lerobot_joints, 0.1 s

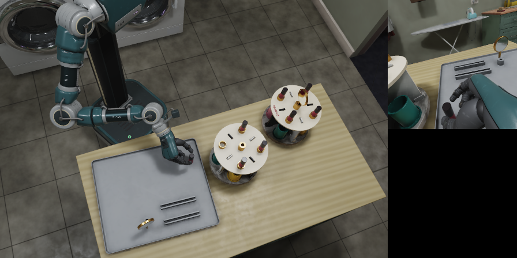R joints 18 39 -37 111 -5 -65 121, 594 -165 888, 61 43 -67, 58 -81 0, 18, tips 15 23 124, 15 70 126, 7 43 74, -10 40 66, -21 39 59. Torso joints 721. Base. Camera 853 -566 2175, -23 35 -91, 75 66 7
{"j1.pos": 18.3, "j2.pos": 39.1, "j3.pos": -36.8, "j4.pos": 111.3, "j5.pos": -5.1, "j6.pos": -65.0, "j7.pos": 120.6, "grip.pos": 19, "thumb_x.pos": 15.3, "thumb_y.pos": 23.3, "thumb_z.pos": 124.4, "index_x.pos": 14.8, "index_y.pos": 70.0, "index_z.pos": 125.6, "middle_x.pos": 6.5, "middle_y.pos": 43.2, "middle_z.pos": 73.6, "ring_x.pos": -9.8, "ring_y.pos": 40.0, "ring_z.pos": 66.0, "little_x.pos": -21.4, "little_y.pos": 39.3, "little_z.pos": 59.5, "t1.pos": 720.5, "forward.pos": 0.0, "left.pos": 0.0, "turn_left.pos": 0.0}

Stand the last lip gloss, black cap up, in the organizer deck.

{"j1.pos": 18.2, "j2.pos": 38.2, "j3.pos": -37.1, "j4.pos": 110.0, "j5.pos": -6.2, "j6.pos": -64.1, "j7.pos": 120.9, "grip.pos": 12, "thumb_x.pos": 15.3, "thumb_y.pos": 28.3, "thumb_z.pos": 124.4, "index_x.pos": 15.8, "index_y.pos": 64.0, "index_z.pos": 125.6, "middle_x.pos": 6.5, "middle_y.pos": 43.4, "middle_z.pos": 73.9, "ring_x.pos": -9.8, "ring_y.pos": 40.0, "ring_z.pos": 65.6, "little_x.pos": -20.8, "little_y.pos": 39.4, "little_z.pos": 59.0, "t1.pos": 720.6, "forward.pos": 0.0, "left.pos": 0.2, "turn_left.pos": 0.0}
